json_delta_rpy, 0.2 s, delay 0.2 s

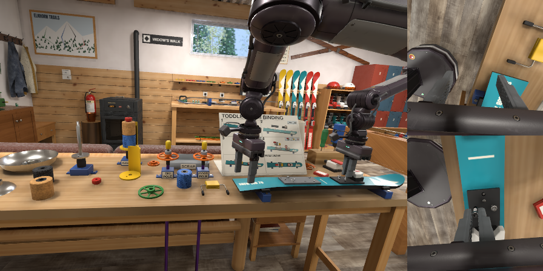R 370 -126 89, 0 0 -100, 94 -34 0, 9. L 449 326 124, 0 0 -100, 99 -13 0, 68. Base. Camera -4 725 385, 85 -46 -24, -46 -88 6

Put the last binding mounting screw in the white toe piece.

{"right": {"position": {"x": -0.1, "y": 0.4, "z": -4.1}, "grip": 0.00}}
